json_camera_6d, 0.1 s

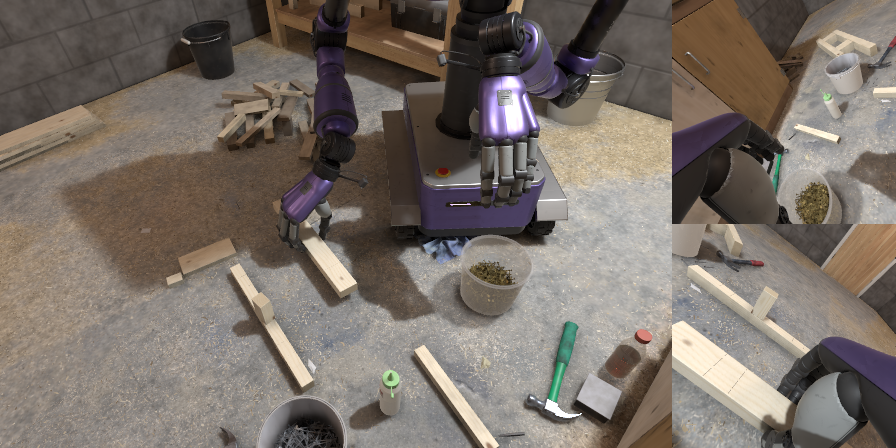R -86 55 1437, 7 72 69, -85 41 -34, 56, tips 27 40 218, 36 122 220, 7 122 219, -22 122 212, -48 120 191. L 381 -130 1094, 7 71 70, 3 -70 71, 168, tips 26 18 216, 37 -182 218, 7 -183 219, -22 -184 213, -49 -181 180. Camera 1103, -7 -71 -70
{"right": {"position": [-0.086, 0.055, 1.437], "rotation": [0.528, 0.562, -0.637, -0.846, 0.411, -0.339], "gripper": 0.056, "thumb": [0.027, 0.040, 0.218], "index": [0.036, 0.122, 0.220], "middle": [0.007, 0.122, 0.219], "ring": [-0.022, 0.122, 0.212], "little": [-0.048, 0.120, 0.191]}, "left": {"position": [0.381, -0.130, 1.094], "rotation": [-0.997, 0.033, 0.070, 0.026, -0.703, 0.711], "gripper": 0.168, "thumb": [0.026, 0.018, 0.216], "index": [0.037, -0.182, 0.218], "middle": [0.007, -0.183, 0.219], "ring": [-0.022, -0.184, 0.213], "little": [-0.049, -0.181, 0.180]}}

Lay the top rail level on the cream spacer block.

{"right": {"position": [-0.098, 0.036, 1.389], "rotation": [0.531, 0.564, -0.633, -0.844, 0.416, -0.338], "gripper": 0.041, "thumb": [0.028, 0.063, 0.213], "index": [0.036, 0.108, 0.216], "middle": [0.007, 0.116, 0.217], "ring": [-0.022, 0.118, 0.212], "little": [-0.048, 0.120, 0.191]}, "left": {"position": [0.381, -0.130, 1.095], "rotation": [-0.997, 0.033, 0.069, 0.026, -0.702, 0.712], "gripper": 0.168, "thumb": [0.026, 0.018, 0.216], "index": [0.037, -0.182, 0.218], "middle": [0.007, -0.183, 0.219], "ring": [-0.022, -0.184, 0.213], "little": [-0.049, -0.181, 0.180]}}
